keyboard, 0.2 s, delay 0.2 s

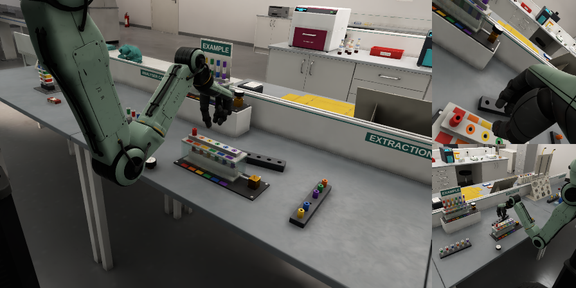R 13 407 975, 2 100 3, 69 -3 72, 23, tips 19 35 148, 31 77 150, 8 77 150, -13 48 80. Base. Camera 587, 2 45 89, 100 -5 0

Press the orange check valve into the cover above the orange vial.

> d43 f3 s15 e3
